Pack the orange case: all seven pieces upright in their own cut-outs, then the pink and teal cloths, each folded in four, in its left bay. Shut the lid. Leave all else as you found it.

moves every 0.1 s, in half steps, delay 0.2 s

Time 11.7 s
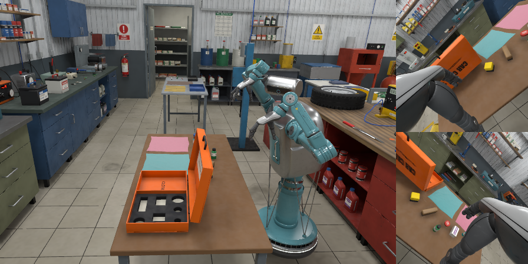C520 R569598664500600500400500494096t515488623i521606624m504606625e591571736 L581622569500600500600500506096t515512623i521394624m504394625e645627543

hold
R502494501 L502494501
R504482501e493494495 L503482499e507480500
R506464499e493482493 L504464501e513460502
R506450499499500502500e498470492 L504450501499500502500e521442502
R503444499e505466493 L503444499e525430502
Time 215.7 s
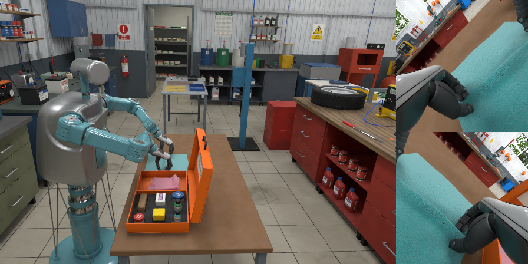C520 R455692615501600500600499502023t515521625i521556625m505561625e432631542 L453692667501600500400501498012t515472625i521447626m504442625e387628725

R502502497t500509499i500495500m500495500 Lt500492499m500506500
Rt500504499i500495499m500495500 Lt500492499m500506499
Ri500495499m500495500 Lt500491499m500506500
Rm500495500 Lt500493498i499503499m500501499
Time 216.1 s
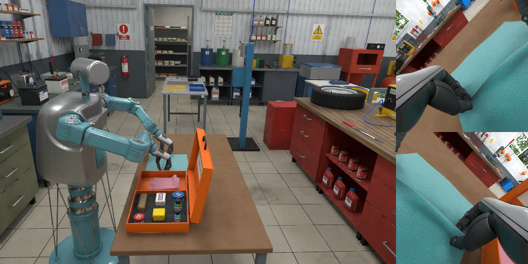C520 R455692615501600500600499502011t515527625i521551626m504555625e432631542 L453692667501600500400501498001t515467625i521452625m504448626e387628726

Rm500495500 Lt501486496i499507497m501503498
Rt500503500i500501500m500499500 Lt501479493i498512495m501506497
Rt501509499i500497499m500498499 L500502500t502477492i498514494m501507497
Rt501515496i499493497m501496497
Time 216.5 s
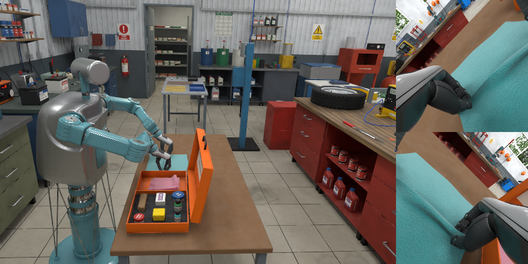C520 R455692615501600500600499502007t515527624i521547625m504550626e432631542 L454692667501600500400501498000t515465625i522451625m504450625e387628726

Rt502520494i498488495m501494496
R497492501 L497492501
R496476499t501516495m500494497 L496476499t502478492i498513494
R494464498 L494462501
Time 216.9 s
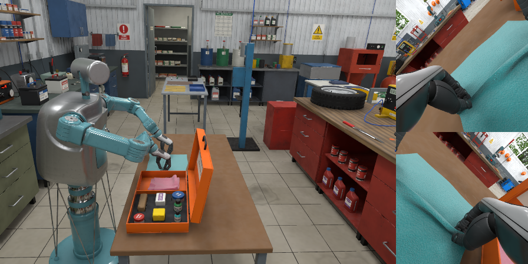C520 R455691615501600500600499502000t515532624i520546624m505549624e432631542 L453692667501600500400501498000t515465625i521452625m504451626e387627726

R493460500 L493460500i498512495
R494470501 L494472498t501479493i495509496
Lm500503498
L500498500
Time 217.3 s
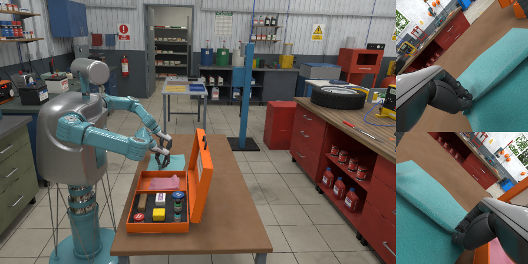C520 R453685615501600500600499502000t515532624i519546624m504548624e432628541 L452685667501600500400501498000t516465625i526454624m505454624e386625727

R500500500 Li498511495
hold
hold
Rm500496499
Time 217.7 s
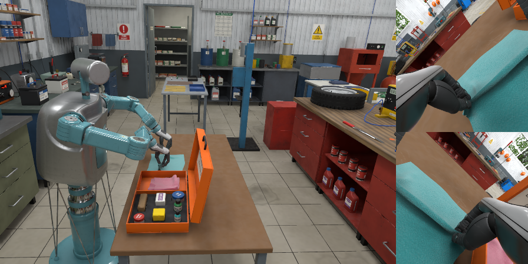C520 R453684615501600500600499502000t515532624i519546624m504548624e433627541 L452684667501600500400501498000t515464625i524454624m504454624e386625727

R499500502 Li495509496
hold
Rm501496498
Li499511495
L500500500
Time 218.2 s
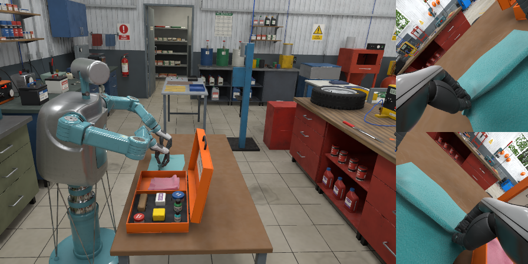C520 R453684615501600500600499502000t515532624i519546624m504547625e433627541 L452684667501600500400501498000t514464625i520452625m504453624e386625727

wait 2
R494486498499498504500e504486498 L492486497501500503500
R485468494500498507500e506478495 L483468493500498507500
R475446490499498512500e507472490 L472446488499498512500
R467432487499498516500e506468487 L462432484499498516500
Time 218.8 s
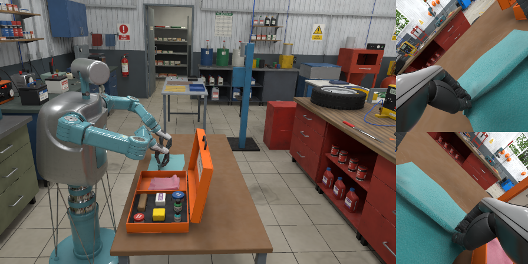C520 R453683615500600500600500502000t515532624i519546624m504547625e433626541 L451683667500600500400500498000t514464625i521453624m504453624e386624727

R463424487498498521500e506464487 L458422484498498521500
R461422486498498521500e507460490 L456420482500498522500
R461422486498498521500e508442488 L456420482500498522500
R463426487499498519500e506426492 L459426482501498520500
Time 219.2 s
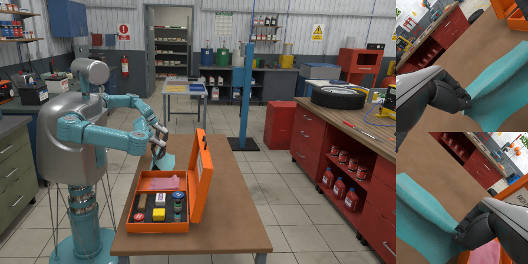C520 R445667612488599500599512504000t515532624i519546624m504547625e435618538 L443668664488599499401488496000t514464625i521453625m504453624e388617728

R471440490499498516500e503430492 L466440486500498517500
R478458493499498512500e499456497 L475458490499498512500
R489478498 L489478495
L497492498501500503500
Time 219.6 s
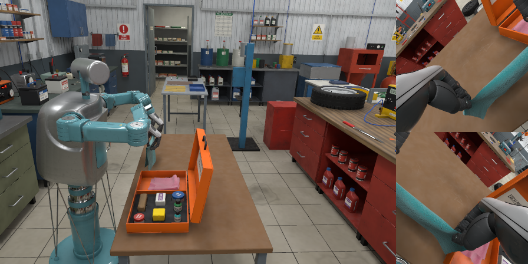C520 R438654610477597499597523505000t515532624i519546624m504547625e435607536 L435654661477597499403477495000t514464625i521453625m504453624e391612726

R500500500499500502500
hold
hold
hold
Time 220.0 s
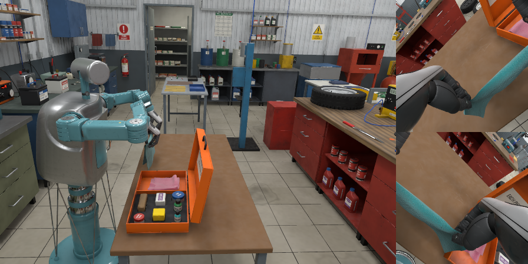C520 R436652609474597499596526506000t515532624i519546624m504547625e435604536 L433652660474597499404474495000t514464625i521453625m504453624e392611726

hold
hold
hold
R502502501 L502502501
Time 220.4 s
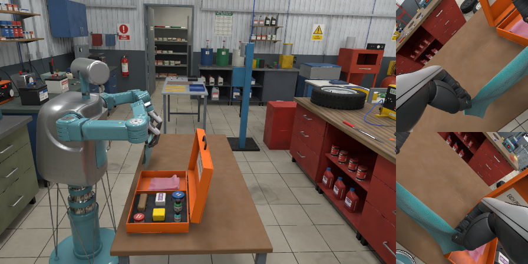C520 R436652609474597498596526506000t515532624i519546624m504547625e435604536 L433652660474597499404474495000t514464625i521453625m504453624e392611726

R512514501 L513514502
R526530501 L526530501
R542548502 L540548501
R553562504 L553562504
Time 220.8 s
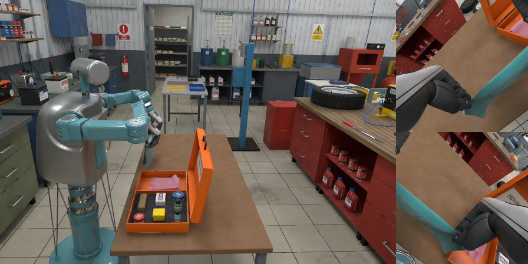C520 R437653609474597498596526506000t515532624i519546624m504547625e435605536 L434653660474597499404474495000t514464625i521453625m504453624e392611726

R558570503 L557570505
R558572503 L558570503
R558572503e498530506 L558570503e520524482
R558570503 L560570504
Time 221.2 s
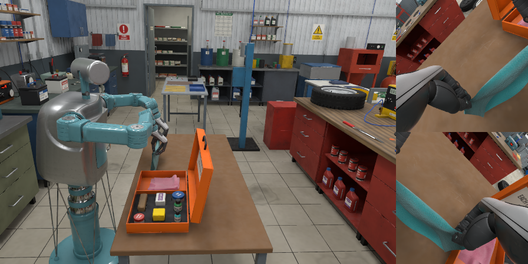C520 R447665610474596498596526505000t515532624i519546624m504547625e435612536 L444665661474596499404473495000t514464625i521453625m504453624e395617723

R558564503 L560566504
R555560504 L557562502
R553552504 L552552502
R548544504 L548544504
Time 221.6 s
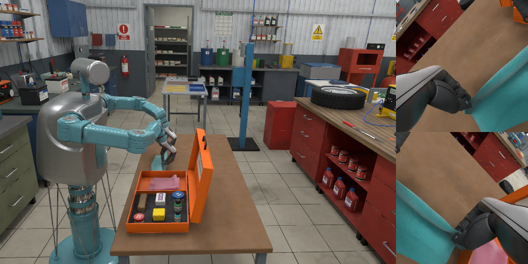C520 R460680611473596498596527505000t515532624i519546624m504547625e435619538 L457679662473596499404473495000t514464625i521453625m504453624e400622719

R542534502 L542534502
R532528503 L535526502
R521516502 L521514502
hold
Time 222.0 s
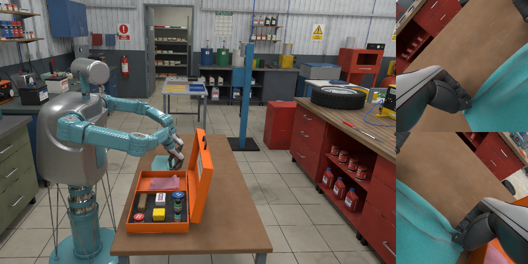C520 R470689611474596498596527506000t515532624i519546624m504547625e434624542 L467689662473596499404473495000t514464625i521453624m504453624e404627713

L500502500
hold
hold
Rt501513497i501494498m500500499 Lt502484494i499506497m500499499
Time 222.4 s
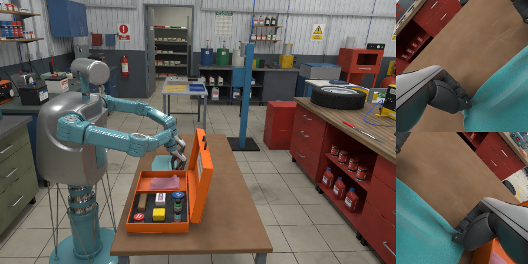C520 R472691611474597498596526506000t515532624i519546624m504547625e433625544 L470691662474597499404474495000t514464625i521453625m504453624e405628712

Rt500497500i502514503m499516502 Lt501503499i500487503m500483503
Rt500479501i502536503m499535502 Lt500524500i501464503m500466503
Rt500472501i501541502m500537501 Lt500533499i500463500m500465501
Rt500475500i500533498m500527499 Lt500530500i499473499
